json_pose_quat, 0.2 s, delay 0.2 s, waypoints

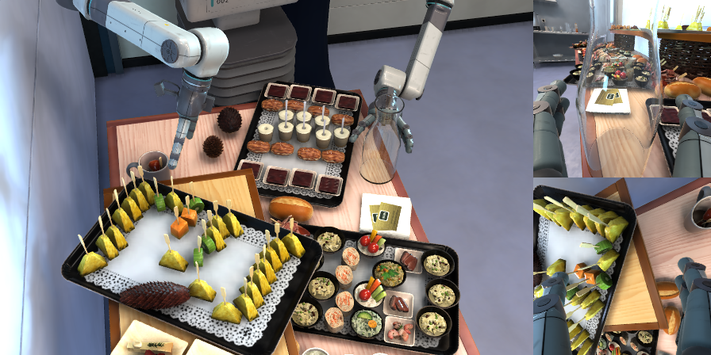R 673 -340 319, 17 -36 -92, -87 38 -31, 126, tips 0 -75 146, 12 74 147, -12 74 147. L 623 202 113, 86 -51 -7, -51 -86 0, 126, tips 0 75 146, 12 -74 147, -12 -74 147. Camera 1721 -518 1354, -64 23 -74, 34 94 1
{"right": {"position": [0.673, -0.340, 0.319], "rotation": [0.023, 0.518, -0.831, 0.199], "gripper": 0.126, "thumb": [0.000, -0.075, 0.146], "index": [0.012, 0.074, 0.147], "middle": [-0.012, 0.074, 0.147]}, "left": {"position": [0.623, 0.202, 0.113], "rotation": [0.182, 0.706, -0.194, 0.656], "gripper": 0.126, "thumb": [0.000, 0.075, 0.146], "index": [0.012, -0.074, 0.147], "middle": [-0.012, -0.074, 0.147]}}

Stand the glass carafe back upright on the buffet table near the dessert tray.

{"right": {"position": [0.673, -0.341, 0.319], "rotation": [0.023, 0.514, -0.834, 0.200], "index": [0.012, 0.073, 0.147]}, "left": {"position": [0.555, 0.243, 0.155], "rotation": [0.185, 0.703, -0.197, 0.658], "middle": [-0.012, -0.073, 0.147]}}
